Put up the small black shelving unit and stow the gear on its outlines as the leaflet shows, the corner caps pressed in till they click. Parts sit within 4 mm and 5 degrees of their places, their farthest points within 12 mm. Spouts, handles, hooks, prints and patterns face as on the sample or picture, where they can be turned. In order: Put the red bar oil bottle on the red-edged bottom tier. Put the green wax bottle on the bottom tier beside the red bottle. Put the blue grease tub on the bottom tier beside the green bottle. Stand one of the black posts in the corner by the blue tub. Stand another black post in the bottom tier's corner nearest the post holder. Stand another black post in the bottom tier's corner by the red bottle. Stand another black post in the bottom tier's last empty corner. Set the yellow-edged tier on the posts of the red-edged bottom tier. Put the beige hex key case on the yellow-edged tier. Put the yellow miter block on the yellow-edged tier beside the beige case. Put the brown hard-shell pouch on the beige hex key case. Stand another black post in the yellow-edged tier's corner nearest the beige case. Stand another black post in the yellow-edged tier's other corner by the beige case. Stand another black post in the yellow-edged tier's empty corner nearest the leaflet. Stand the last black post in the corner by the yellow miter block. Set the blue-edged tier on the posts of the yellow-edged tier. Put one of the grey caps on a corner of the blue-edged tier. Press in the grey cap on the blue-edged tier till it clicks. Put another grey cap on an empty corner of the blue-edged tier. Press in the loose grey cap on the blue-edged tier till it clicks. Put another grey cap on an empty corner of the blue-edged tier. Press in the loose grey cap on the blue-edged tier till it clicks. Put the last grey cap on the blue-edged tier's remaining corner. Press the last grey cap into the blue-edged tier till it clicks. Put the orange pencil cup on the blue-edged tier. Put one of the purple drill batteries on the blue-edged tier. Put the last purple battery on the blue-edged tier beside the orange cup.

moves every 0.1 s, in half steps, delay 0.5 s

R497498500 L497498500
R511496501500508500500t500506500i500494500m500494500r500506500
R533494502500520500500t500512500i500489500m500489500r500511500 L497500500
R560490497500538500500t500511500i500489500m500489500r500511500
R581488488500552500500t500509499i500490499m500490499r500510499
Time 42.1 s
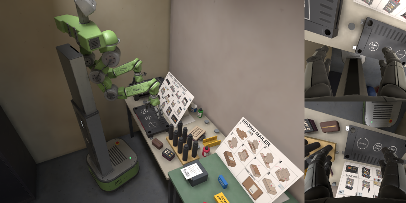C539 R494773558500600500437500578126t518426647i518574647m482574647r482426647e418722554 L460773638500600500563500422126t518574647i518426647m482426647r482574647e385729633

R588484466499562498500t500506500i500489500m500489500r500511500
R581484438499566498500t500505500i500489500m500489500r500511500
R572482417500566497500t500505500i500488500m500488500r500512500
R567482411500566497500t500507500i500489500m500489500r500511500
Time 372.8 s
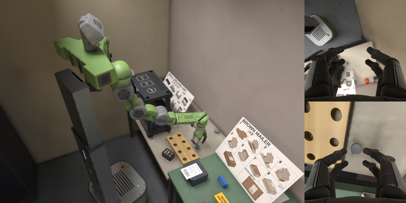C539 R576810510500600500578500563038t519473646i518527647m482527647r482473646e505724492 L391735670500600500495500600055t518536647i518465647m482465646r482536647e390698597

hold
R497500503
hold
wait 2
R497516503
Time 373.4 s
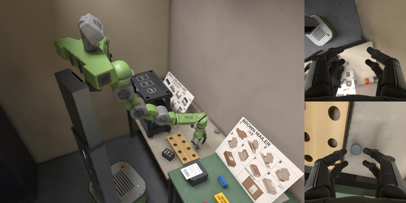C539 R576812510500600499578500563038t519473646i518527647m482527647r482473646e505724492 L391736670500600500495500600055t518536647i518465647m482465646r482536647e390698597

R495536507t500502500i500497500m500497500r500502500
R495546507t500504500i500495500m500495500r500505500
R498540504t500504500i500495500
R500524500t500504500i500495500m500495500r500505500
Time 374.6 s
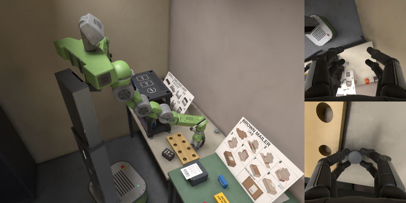C539 R576822512500600500578500563022t519480646i518519647m482519647r482481647e510722495 L391736670500600500495500600055t518536647i518465647m482465646r482536647e390698597

R499470498
R497462500m500490497
R496464498t500506498
R499476498
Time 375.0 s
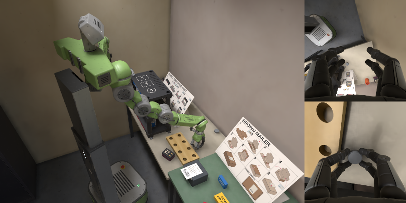C539 R576822512500600499578500563019t518482646i518517646m482516646r482482646e510722495 L391736670500600500495500600055t518536647i518465647m482465646r482536647e390698597

R499490498
hold
hold
R494484508
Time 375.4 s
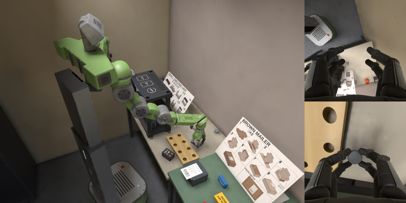C539 R576816513500600500578500563016t519483646i518516646m482515645r482483646e507723494 L391736670500600500495500600055t518536647i518465647m482465646r482536647e390698597

R484466521
R472446536
R466432546
R462422552
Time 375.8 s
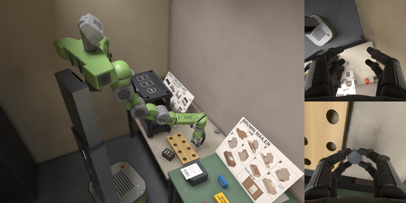C539 R575814512500600499578500563016t519483645i518516646m482515646r482483646e506723493 L391736670500600500495500600055t518536647i518465647m482465646r482536647e390698597

R461418556
R461418556e476492518
R463418556
R462418555
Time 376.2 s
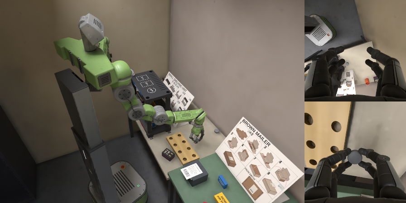C539 R572806518501600500578500563016t519483645i518516646m482515646r482483646e501725494 L391735670500600500495500600055t518536647i518465647m482465646r482536647e390698597

R462416555
R461418553
R462416555
R464418553
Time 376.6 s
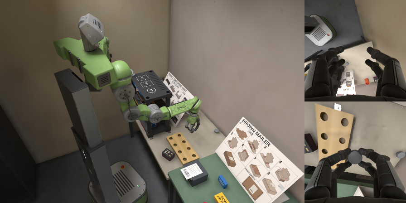C539 R564790529501600499578499563016t519483645i518516646m482515646r482483646e494724497 L390736670500600500495500600055t518536647i518465647m482465646r482536647e390698597

R465424549
R471438540
R479454528501502502500
R490474513
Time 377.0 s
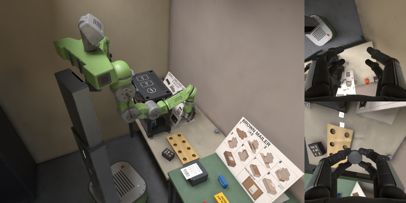C539 R557773541501600499578499563016t519483645i518516646m482515646r482483646e491719501 L391736670500600500495500600055t518536647i518465647m482465646r482536647e390698597

hold
hold
hold
hold
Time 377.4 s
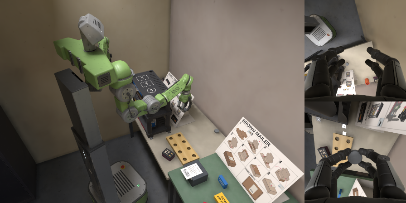C539 R551759551501600499578500563016t519483645i518516646m482515646r482483646e489712505 L390736670500600500495500600055t518536647i518465647m482465646r482536647e390698597

hold
R497500497
R499500496
hold
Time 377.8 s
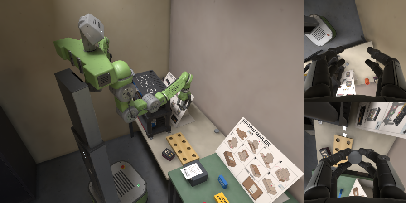C539 R550757552500600500579500562016t519483645i518516646m482515646r482483646e489710506 L390736670500600500495500600055t518536647i518465647m482465646r482536647e390698597

hold
hold
B502499500
B509498500
B520495500
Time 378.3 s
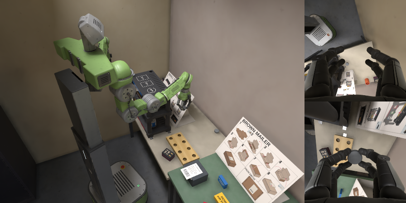C539 R550757552500600500579500562016t519483645i518516646m482515646r482483646e489710506 L390736670500600500495500600055t518536647i518465647m482465646r482536647e390698597

B531492500
B539489500
Rt499507498i501489496m501491497r501512496 B546488500
Ri501489496m501491497r501512496 B551486500
Ri501489496m501490497r501512496 B553486501
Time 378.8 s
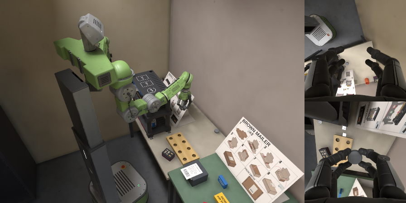C539 R551756552501600500579499562016t519483645i518516646m482515646r482483646e490710507 L391735671500600500495500600055t518536647i518465647m482465646r482536647e391698598

Ri501488495m501490496r501512496 B552486501
Ri501488496m501490496r501512496 B550487500
Ri501489496m501490496r501512496 B546487500
Rt499507497i501489496m501490497r501512496 B540489500
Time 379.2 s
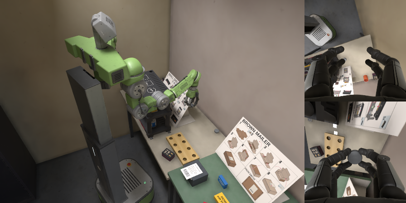C539 R567757560500600500579500562016t519484646i518516646m482515646r482483646e504710513 L408736678500600500495500600055t518536647i518465647m482465646r482536647e405698604

Ri501489496m501491497r501512496 B531492500
Ri501489496m501490497r501512496 B521495500
Ri501489496m501490496r501512496 B510497500
Ri501489496m501490496r501511496
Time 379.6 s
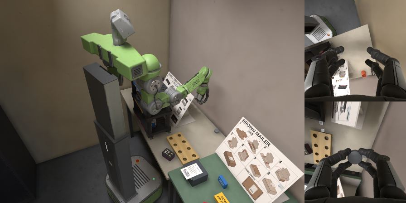C539 R585757569500600500578500562016t519484646i518515646m482515646r482483646e524710523 L426736687500600500495500600055t518536647i518465647m482465646r482536647e425698614

Ri501489496m502490496r501511496
Ri502489496m502490496r502512496
Ri502489496m502490496r502512496
Ri502489496m502490496r502512496
